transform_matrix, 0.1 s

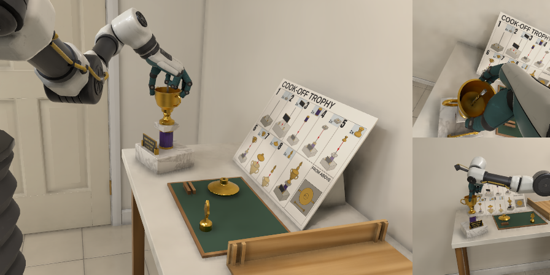R 674 -331 226, 26 4 -97, 16 -99 0, 71, tips 16 2 125, 24 88 125, 6 87 125, -10 43 56, -22 42 51. Base. Camera -458 -440 498, 94 -1 -34, 1 -100 6
matrix: 0.953 0.164 0.255 0.674 0.158 -0.987 0.043 -0.331 0.259 -0.001 -0.966 0.226; gripper: 0.071; thumb: 0.016 0.002 0.125; index: 0.024 0.088 0.125; middle: 0.006 0.087 0.125; ring: -0.010 0.043 0.056; little: -0.022 0.042 0.051
base: 0.000 0.000 0.000

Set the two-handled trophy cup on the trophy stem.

matrix: 0.953 0.163 0.255 0.673 0.157 -0.987 0.043 -0.331 0.259 -0.001 -0.966 0.224; gripper: 0.056; thumb: 0.016 0.029 0.123; index: 0.023 0.074 0.125; middle: 0.006 0.073 0.123; ring: -0.010 0.042 0.056
